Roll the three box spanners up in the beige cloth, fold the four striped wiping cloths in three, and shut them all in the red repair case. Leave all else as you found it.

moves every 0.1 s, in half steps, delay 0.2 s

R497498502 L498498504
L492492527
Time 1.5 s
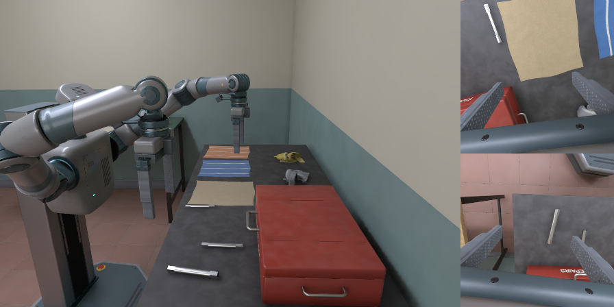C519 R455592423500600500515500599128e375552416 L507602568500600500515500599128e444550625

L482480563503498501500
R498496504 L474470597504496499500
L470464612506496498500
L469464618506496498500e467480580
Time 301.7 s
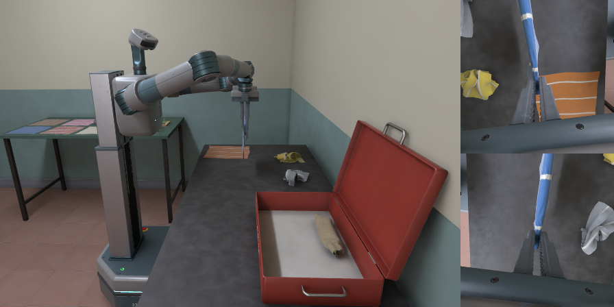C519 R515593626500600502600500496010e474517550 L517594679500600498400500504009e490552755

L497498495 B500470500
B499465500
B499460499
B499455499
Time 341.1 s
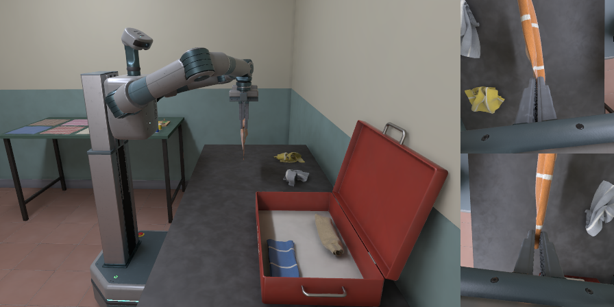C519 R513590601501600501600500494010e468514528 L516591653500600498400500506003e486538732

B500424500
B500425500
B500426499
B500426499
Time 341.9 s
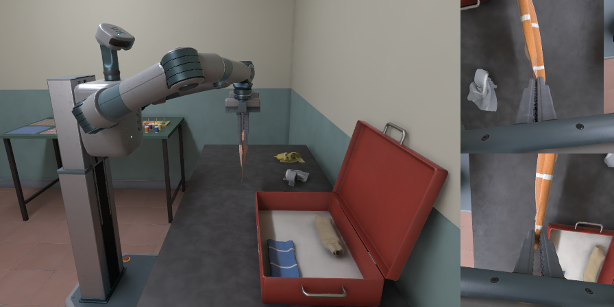C519 R510590537501600502600500494010e465514464 L513591589500600498400500507003e483538669

B500439500
B500443499
B500447499
B500450500
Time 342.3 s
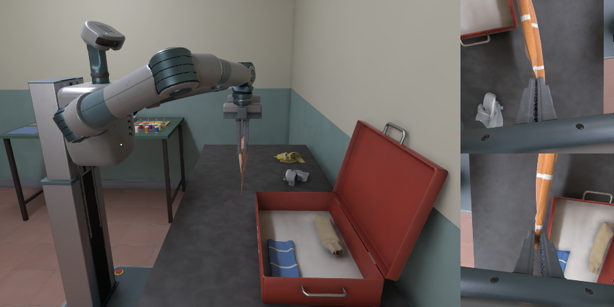C519 R508590511500600502600500494010e463514438 L512591563500600498400500507003e482538643

B500455500
B500460500
B500465500
B500469500
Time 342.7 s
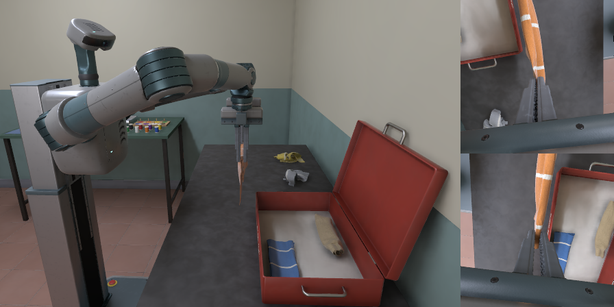C519 R507591491500600502600500494010e462514419 L511591543500600498400500507003e481538623

B500475500
B500480500
B500485500
B500491500
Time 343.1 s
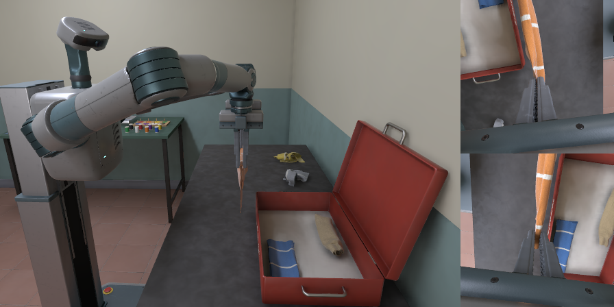C519 R507591480500600502600500494010e462514407 L510591532500600498400500507003e480538612

hold
hold
hold
hold
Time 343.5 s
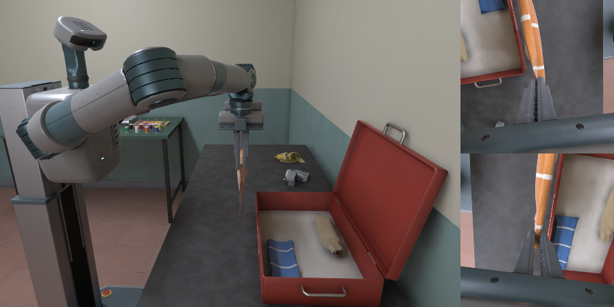C519 R507590478500600502600500494010e461514405 L510591531500600498400500507003e480538610

hold
hold
hold
hold
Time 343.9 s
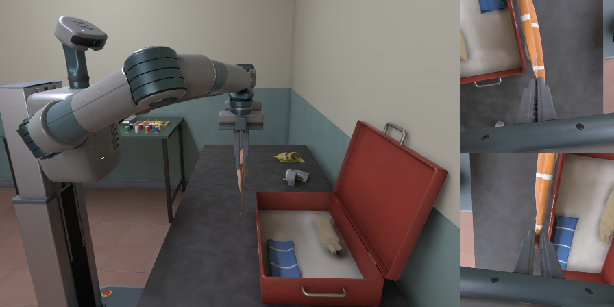C519 R507591478500600501600500494010e462514405 L510591530500600498400500507003e480538610

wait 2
R502498499 L502498499
R520494491 L520494491
R544490482500498500500 L541490482500498500500
R561488473 L558488475502496499500
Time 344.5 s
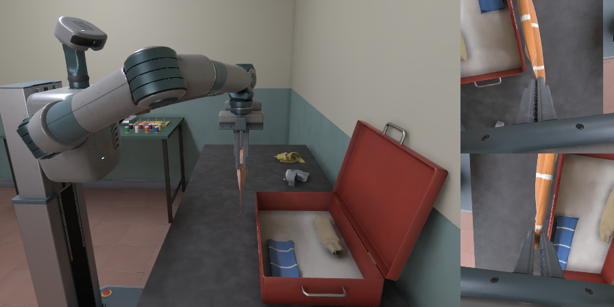C519 R507590478500600501600500494010e462515405 L510591530500600498400500507003e480538609

R570490472500496500500 L564488473502496499500
R572492478 L568492478
R573496487 L570494486
R573498494 L573498494
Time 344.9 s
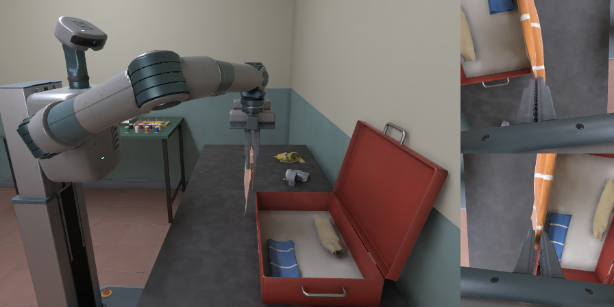C519 R518589474500600502600501495010e464517408 L520589527499600499400499505003e483537601

R575500497 L575500497
R575500497 L577502499
R573504497e528518556 L573504497
R563516496 L561516497
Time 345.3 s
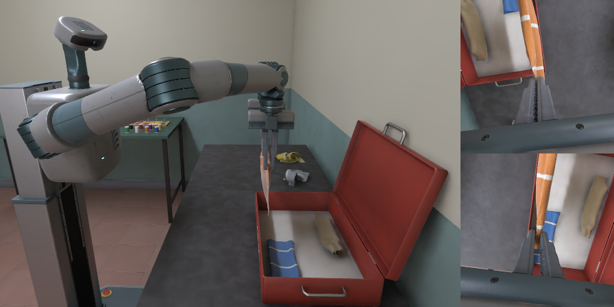C519 R531589473499600502600501496010e469521415 L533589525499600498400499505003e485537593

R548528496 L549528498
R539540497 L540538499
R537544497 L538542499
R538544499 L538544499
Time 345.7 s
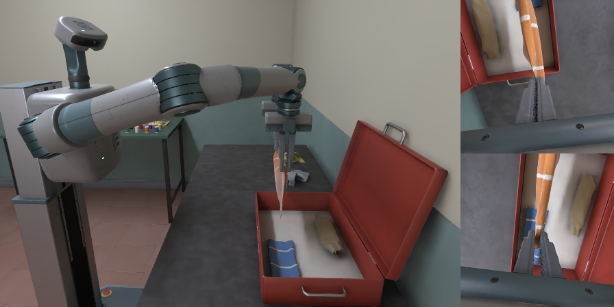C519 R541592473500600502600500496010e472524422 L544592525499600498400499505003e486540587

R535544498 L535544498
R525540498 L523540499
R512536499 L512536499
R503532501 L501534502
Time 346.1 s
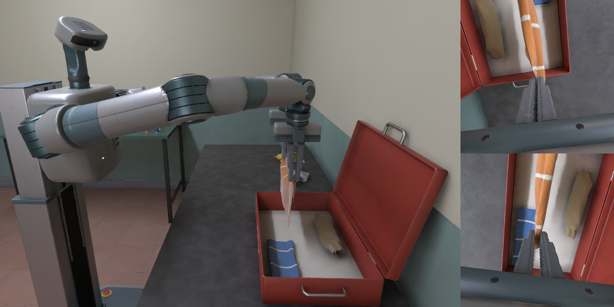C519 R548600472500600502600500496010e475530426 L550600524499600498400499505003e487544582

R498532501 L498534501
R499534498 L498534501
R499534498 L500534500
R500534500 L500534500
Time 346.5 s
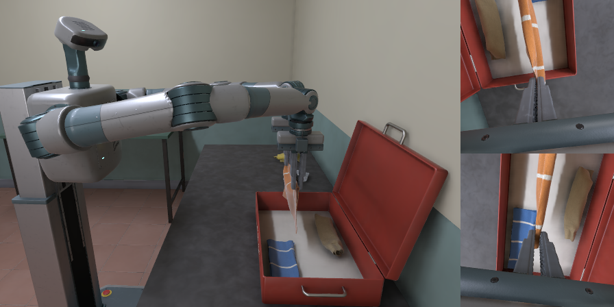C519 R549606472500600502600500496010e476533426 L551606524500600499400500505003e488547582

R498534501 L498532501
R493530500501500502500 L494530502
R486528500501500504500 L487528502499500503500
R481526501 L482528502501500504500
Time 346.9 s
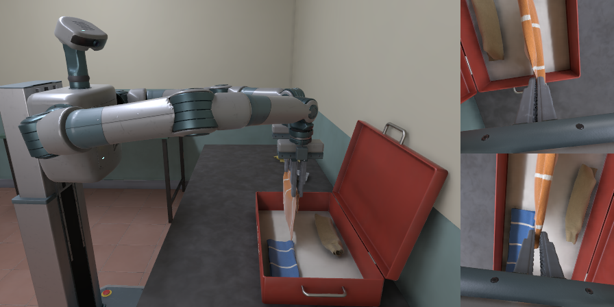C519 R550613472500600502600500496010e477537426 L552612524500600499400500505003e488550582

R479528502499500506500 L479528502500500507500
R474532501500500507500 L473532504501500509500
R470536501500500510500 L468536502500500510500
R465540502501500512500 L463540503501500512500
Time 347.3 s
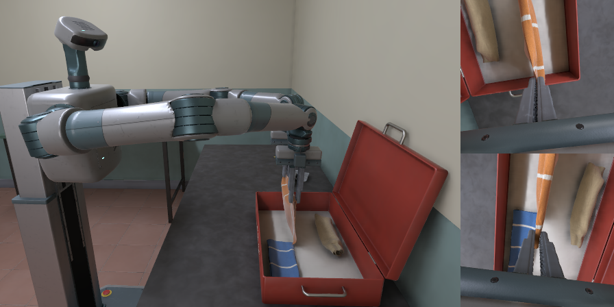C519 R547618472497600502600503496010e477540425 L549618524497600499400497505003e488553583

R461542503501500512500 L462542504501498512500
R458542502501500512500 L459540504501498512500
R458540502501500512500 L459540504501500512500
R458538502501500512500 L456540503501500512500
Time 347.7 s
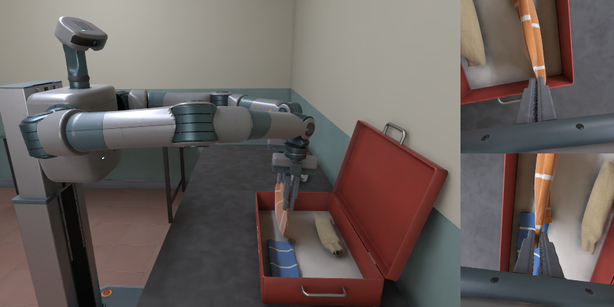C519 R541625473491600502599509496010e477544424 L544625525491600499401491504003e488558585

R458538502502500513500 L456538503501500512500
R460534501501500512500 L459534504501500512500
R464528500501500512500 L463530503502500513500
R465526502501500512500e503518508 L466524504502500513500
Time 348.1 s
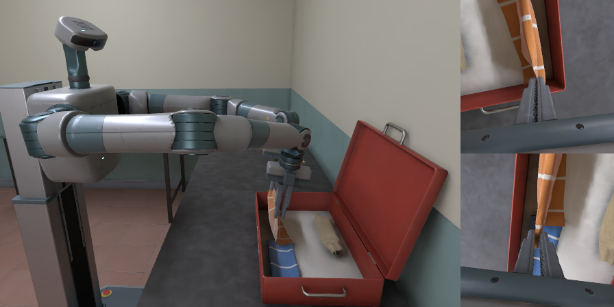C519 R535632473484599503599516496010e477548422 L537632525484599499401484504003e487563587

R468522502501500512500 L470522501501500512500
R477514501 L477516501
R487506502 L487508502501500504500
L494500502
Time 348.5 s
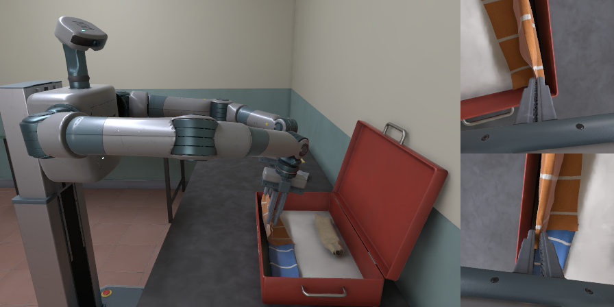C519 R529637473477597503597523496010e477550422 L532637525477597499403477504003e487566587

hold
hold
hold
hold
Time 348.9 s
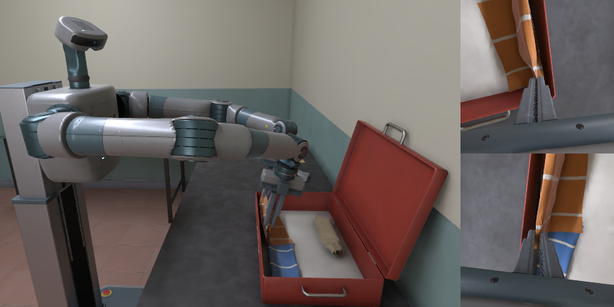C519 R528637473476597503597524496010e477550422 L531637525476597499403476504003e487566587

hold
R498498501 L497496502
hold
hold
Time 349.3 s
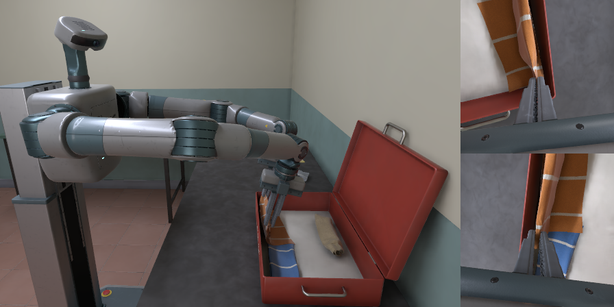C519 R528637473476597503597524496010e477550422 L531637525476597499403476504003e487566587

hold
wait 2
R517468500499500491500 L520472501499500491500
R537440501499500484500 L542446501499500481500
R554414502499500477500 L559422501498500475500
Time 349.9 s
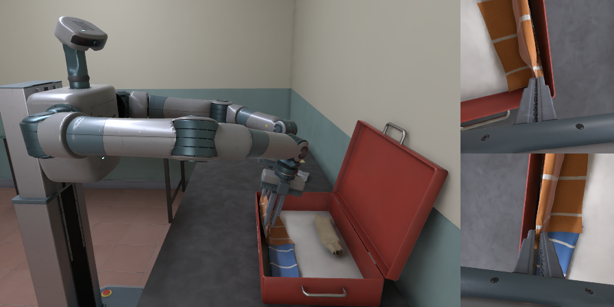C519 R530635473478598503598522496010e477550423 L533635526478598499403478504003e487566587

R554412502498500475500 L562420502499500474500
R550420500499500477500 L559430501500500478500
R543434500499500484500 L552444498499500484500
R538444496499500488500 L547454497499500488500
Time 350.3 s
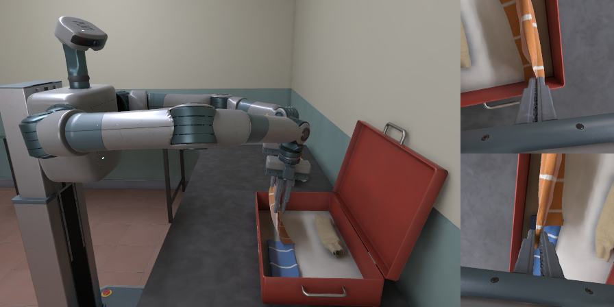C519 R539623474491600502599510496010e476541423 L542624526490600499401490505003e487557587

R537446497500500490500 L544456497500500490500
R534446496499500488500 L542456498500500490500
R530448499498500489500 L540458499500500490500
R523466499 L529474500
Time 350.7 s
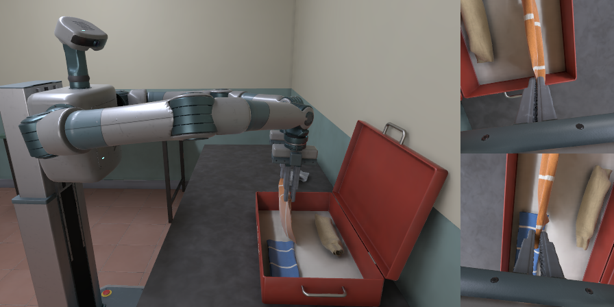C519 R545613473497600502600503496010e476537424 L550616525496600498400496505003e488552583

R513488501499500496500 L517492500501500494500
R504506499 L507508503
R502512499 L503512501
R502512499 L500512500
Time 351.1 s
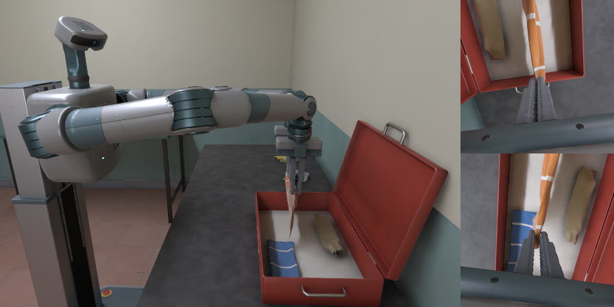C519 R549610473500600502600500496010e476535426 L555614525500600498400500505003e488551580

R499512498 L498512501
R493516500499500503500 L494518502500500500500
R486522500 L487524502499500503500
R481528501499500506500 L482528502501500504500
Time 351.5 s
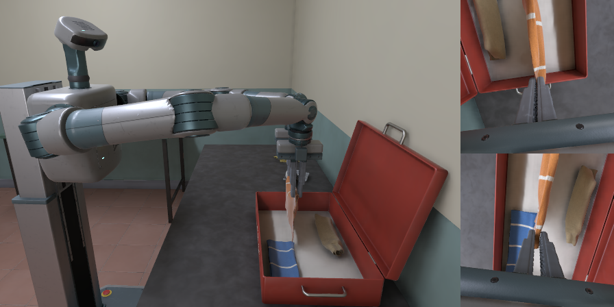C519 R549613473500600502600500496010e477537426 L555616525500600498400500505003e488552580

R478530500500500507500 L478528503500500507500
R474534501501500509500 L473532504501500509500
R470538501501500509500 L469538504501500509500
R465540502500500510500 L465542505502500511500
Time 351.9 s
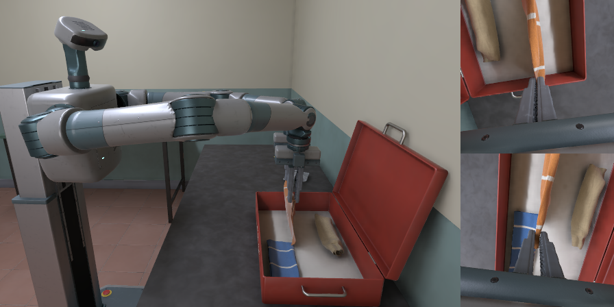C519 R546619473496600502600504496010e477540426 L551623525495600498400495505003e488555581

R462542501501500512500 L462542504501500512500
R460542501501500512500e505524504 L459542504501500512500
R460540501501500512500 L459540504501500512500
R458538502501500512500 L456536503501500512500
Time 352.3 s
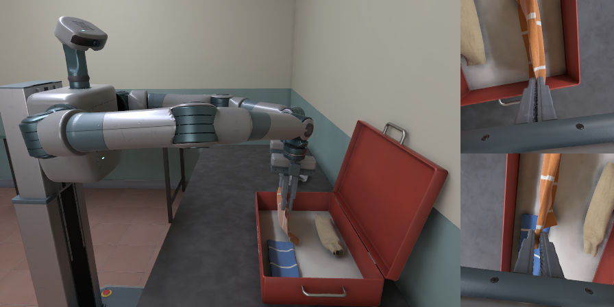C519 R540626474490599502599510496010e477544424 L546629526490599499401490505003e488560582

R458536502501500512500 L456534503501500512500
R460534501501500512500 L459528504501500512500
R464528500501500512500 L462522504502500513500
R467522501501500512500 L463518503502500513500
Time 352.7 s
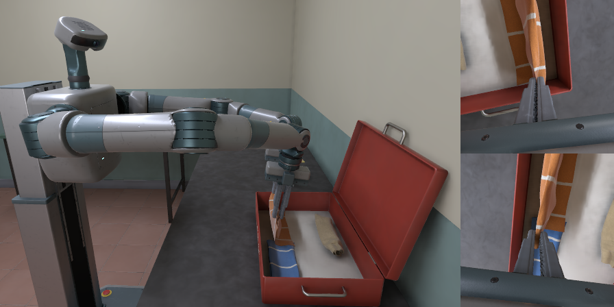C519 R533633474482598503598518496010e477547423 L539636526482598499402482505003e487564585

R470520501501500512500 L466516504501500512500
R478514500 L477510501
R488506501499500506500
L494498502501500502500
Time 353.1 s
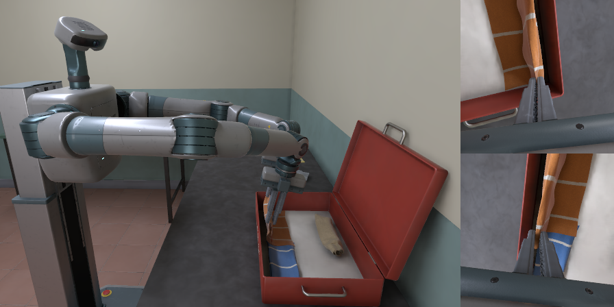C519 R529636474477597503597523496010e477550423 L534639526477597499403477505003e487567585

L496498501
hold
hold
hold
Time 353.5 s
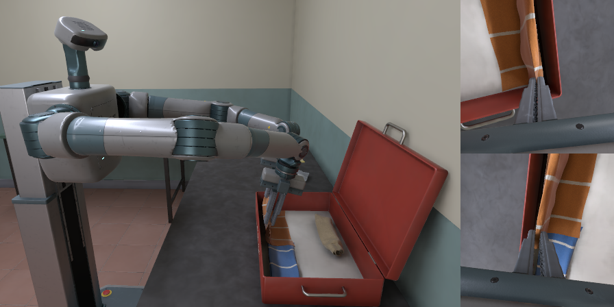C519 R529637474476597503597524496010e478550423 L534639526476597499403476505003e487567585

hold
R495498503 L491494504
R493498504501500502500 L485490506501500502500
R492498506 L481486508
R492500506 L481488508501500504500
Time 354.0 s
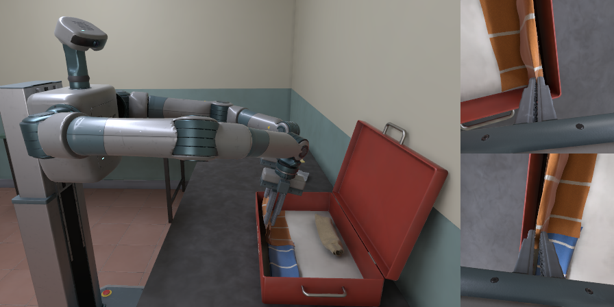C519 R528637474476597503597525496010e478550424 L533638526476597500403476504003e487567586

R493508504 L485502506
R498518501 L492516503
R509524499 L504526502
R519524499498500501500 L517526500
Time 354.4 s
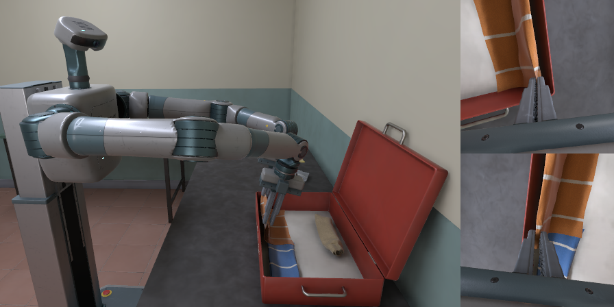C519 R528638475475597503597525496010e478551424 L530638527474597500404474504003e487567587

R523520499 L523522499
R526516499 L524518500
R525516498 L524516500
R525516498 L524516500
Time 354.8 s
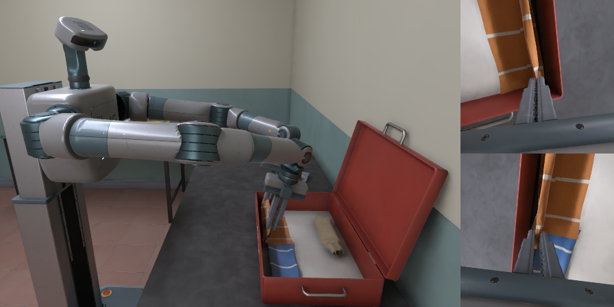C519 R532642475474597503596526495010e479555428 L534643527473596500404474505003e487569583

R525516498 L525518498
R525516498 L526518499
R525518498 L524520500501500497500
R525518498501500497500 L524522500
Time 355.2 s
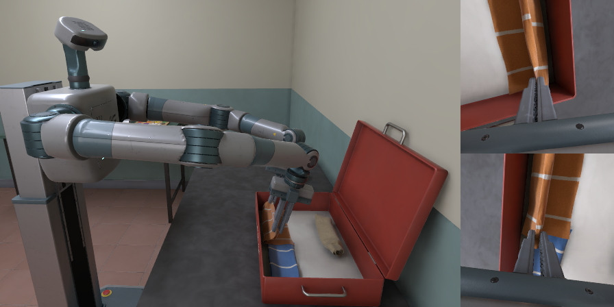C519 R537645475474597503596526496010e480559434 L539646527474596499404474505003e487571577

R526518499 L523524499
R525520498 L523524499501500497500
R525522498 L523524499
R522520497498500497500 L524522500
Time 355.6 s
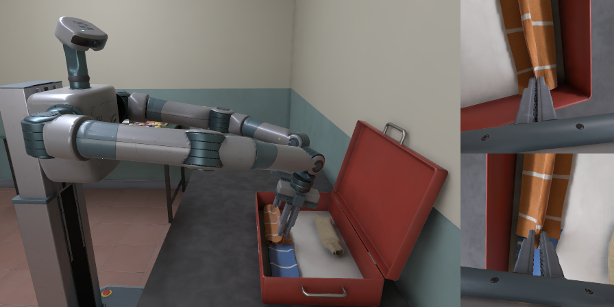C519 R541649475475597503597526496010e481563441 L544650527474597499403474504003e487572569

R512514499 L516514502501500497500
hold
R497498499
hold
